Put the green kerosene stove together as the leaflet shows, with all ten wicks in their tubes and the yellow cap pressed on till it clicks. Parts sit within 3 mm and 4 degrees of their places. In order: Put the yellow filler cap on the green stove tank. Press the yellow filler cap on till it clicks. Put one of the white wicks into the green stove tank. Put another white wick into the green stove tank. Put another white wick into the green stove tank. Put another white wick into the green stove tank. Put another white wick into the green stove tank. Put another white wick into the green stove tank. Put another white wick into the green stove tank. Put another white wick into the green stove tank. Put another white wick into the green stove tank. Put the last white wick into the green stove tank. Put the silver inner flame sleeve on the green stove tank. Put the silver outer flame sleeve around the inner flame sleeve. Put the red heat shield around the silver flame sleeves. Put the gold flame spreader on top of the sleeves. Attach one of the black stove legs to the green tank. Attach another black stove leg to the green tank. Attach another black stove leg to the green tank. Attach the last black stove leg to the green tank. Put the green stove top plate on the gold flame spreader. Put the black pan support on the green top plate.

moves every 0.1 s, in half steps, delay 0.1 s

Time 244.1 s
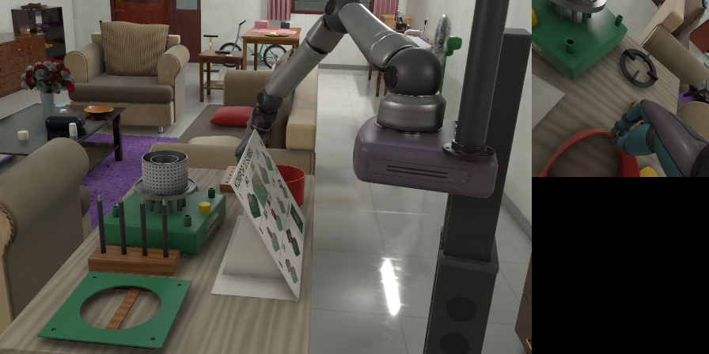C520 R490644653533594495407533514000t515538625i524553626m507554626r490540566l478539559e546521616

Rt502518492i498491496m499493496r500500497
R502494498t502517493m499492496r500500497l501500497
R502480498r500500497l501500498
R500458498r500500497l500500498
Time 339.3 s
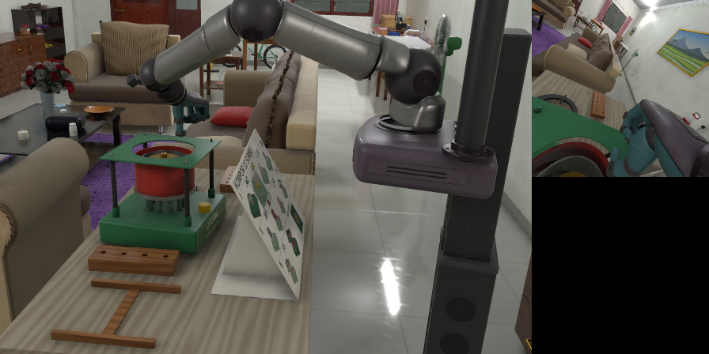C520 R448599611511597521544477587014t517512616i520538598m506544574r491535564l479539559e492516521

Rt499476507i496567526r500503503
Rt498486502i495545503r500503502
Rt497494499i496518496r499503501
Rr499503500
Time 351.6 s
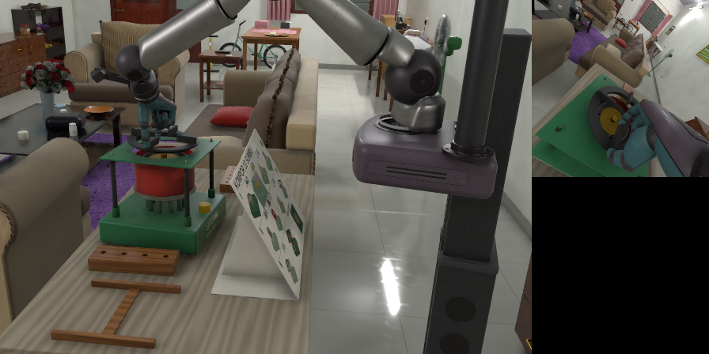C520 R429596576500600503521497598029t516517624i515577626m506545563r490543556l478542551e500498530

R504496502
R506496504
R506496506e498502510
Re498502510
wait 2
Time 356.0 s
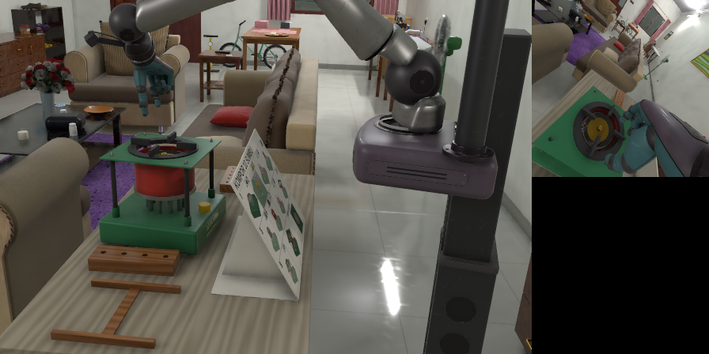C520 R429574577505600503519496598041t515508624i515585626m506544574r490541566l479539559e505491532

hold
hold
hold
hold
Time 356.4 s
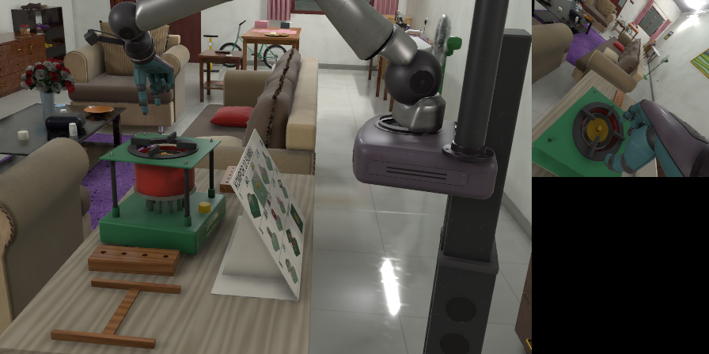C520 R429574577505600503519496598041t515508624i515585626m506544574r490541566l479539559e505491532

hold
hold
hold
hold
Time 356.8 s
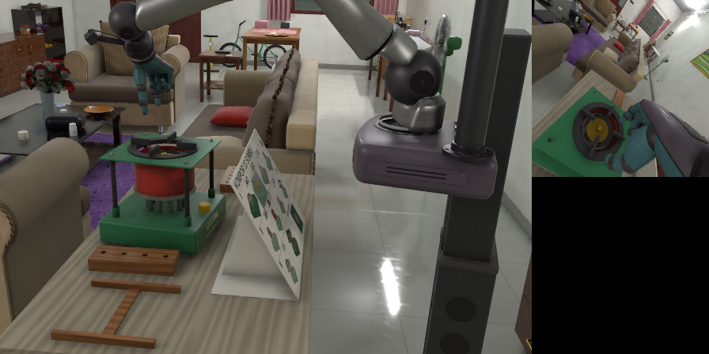C520 R429574577505600503519496598041t515508624i515585626m506544574r490541566l479539559e505491532

done
